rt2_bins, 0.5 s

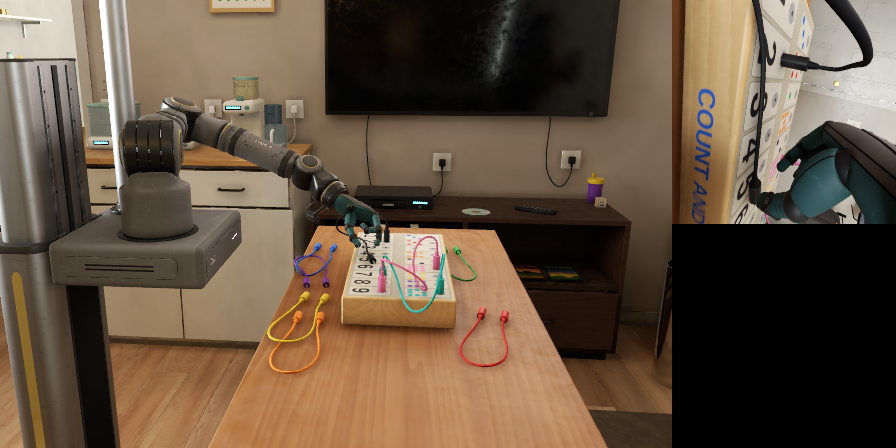R 452 140 87, 21 -76 -61, 96 26 0, 16, tips 13 19 105, 13 59 105, 5 36 62. Base. Camera 508 -1112 465, -9 96 -26, 100 10 0

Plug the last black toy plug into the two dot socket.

0 131 113 116 126 128 149 207 128 128 128 128 128 128 128 128 128 128 128 128
